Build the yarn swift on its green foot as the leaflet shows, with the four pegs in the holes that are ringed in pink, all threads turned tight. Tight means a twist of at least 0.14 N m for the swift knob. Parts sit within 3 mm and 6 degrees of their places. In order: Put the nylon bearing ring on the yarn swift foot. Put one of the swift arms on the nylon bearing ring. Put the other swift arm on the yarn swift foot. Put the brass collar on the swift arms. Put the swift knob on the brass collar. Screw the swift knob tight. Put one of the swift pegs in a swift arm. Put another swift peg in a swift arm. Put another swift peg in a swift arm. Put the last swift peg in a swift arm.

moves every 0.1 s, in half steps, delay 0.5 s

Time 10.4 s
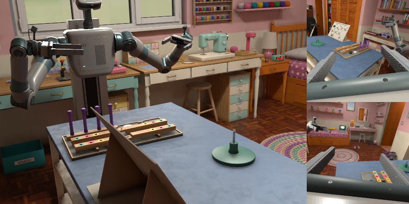C517 R416542612596510525524506403128e327603642 L530557728458507410412471539128e524607841

B487559450
B486562448
B485565446
B485567444
B486570441
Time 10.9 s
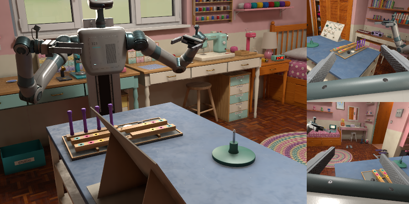C517 R415542625599510511510506401128e331603668 L544557723445507417419471551128e555607836

B485572439
B485573438
B484574438
B484576436
B484578435
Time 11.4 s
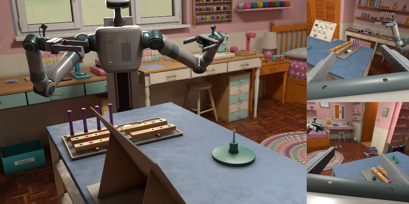C517 R415542642599510491491505401128e342603700 L561557713430507429430471566128e594607821

B484578435
B484578435
B484578434
B484578434
B483577435
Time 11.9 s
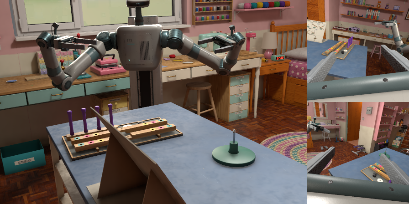C517 R419542660595510469469505405128e361603734 L577557697416507446447471580128e634607794

B484577436
B484576437
B484574438
B484572439
B485571440
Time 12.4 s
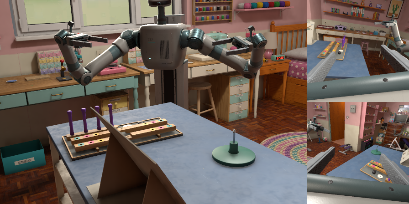C517 R428542678585510448448505415128e389603763 L591557677406507468467471590128e669607759

B486569442
B486566444
B486563447
B486561449
B487558451
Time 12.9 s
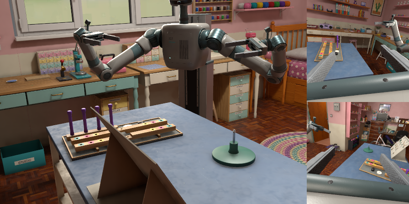C517 R441542693571510431430505429128e421603785 L599557656401507489488471595128e693607718

B488554454
B489551457
B489547460
B490543463
B490539467
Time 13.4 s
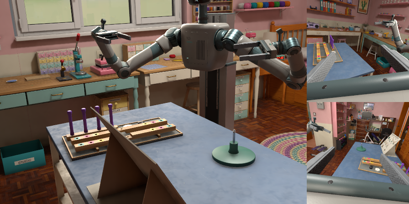C517 R454542703557510418418505444128e451603797 L602557636401507509506471596128e706607680

B491535471
B492531474
B494527478
B495522481
B496517485
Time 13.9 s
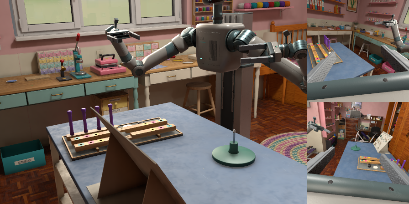C517 R465542709544510411410505456128e475603802 L601557621403507523520471594128e710607651

B497513489
B498508493
B499504497
hold
hold
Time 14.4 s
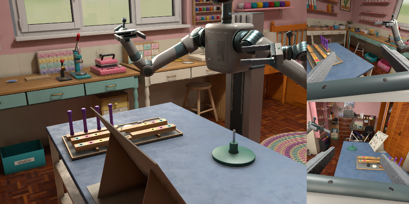C517 R471542711536510407407505464128e488603804 L600557612405507531528471592128e711607634

hold
hold
B503500496
B513502484
B528503466
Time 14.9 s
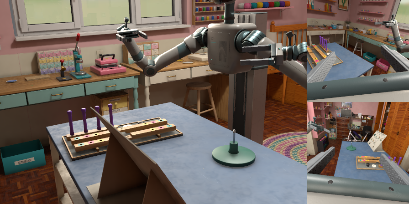C517 R472542712535510407406505466128e490603803 L600557611406507533530471591128e711607632

B541504449
B549504439
B551504437
B546503443
B535503456
